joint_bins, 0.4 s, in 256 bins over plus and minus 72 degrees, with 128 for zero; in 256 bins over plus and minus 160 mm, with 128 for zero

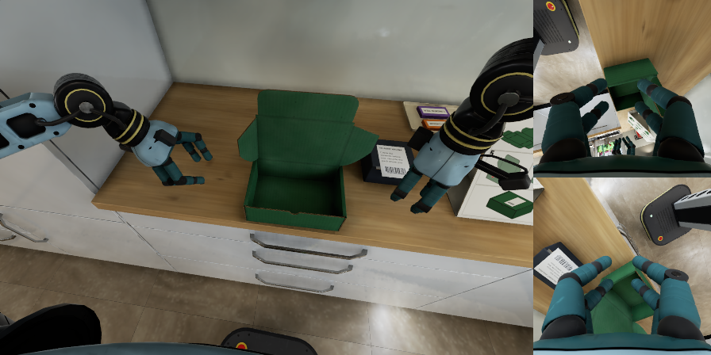R joints 123 57 -115 120 -73 84 91, 405 -202 205, 1 1 -100, -85 52 0, 26, tips 19 -21 131, 19 21 131, -19 21 131, -19 -21 131. L joints 76 84 -76 126 -76 62 33, 419 217 170, 21 -50 -84, 97 -2 25, 39, tips 18 28 131, 19 -27 131, -19 -27 131, -19 27 131. Torso joints 772. Base. Head 10 53. Camera 126 14 564, 59 11 -80, 17 -98 0

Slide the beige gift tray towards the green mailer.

137 168 135 138 124 155 54 53 128 128 128 128 127 128 128 128 128 128 129 128 128 128 128 128 128 128 128 89 128 128 128 128 128 128 128 128 128 128 128 128 128 128 128 128 128 128
